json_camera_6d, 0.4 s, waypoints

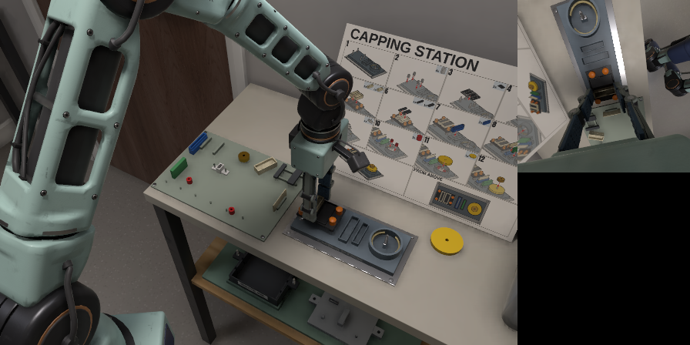R 110 53 907, 6 67 74, -53 65 -54, 47. Base. Camera 775, -6 -67 -74
{"arm": {"position": [0.110, 0.053, 0.907], "rotation": [0.845, 0.361, -0.395, -0.531, 0.654, -0.539], "gripper": 0.047}, "base": [0.000, 0.000, 0.000]}

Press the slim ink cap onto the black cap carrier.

{"arm": {"position": [0.110, 0.051, 0.905], "rotation": [0.845, 0.359, -0.397, -0.531, 0.655, -0.538], "gripper": 0.037}, "base": [0.000, 0.000, 0.000]}
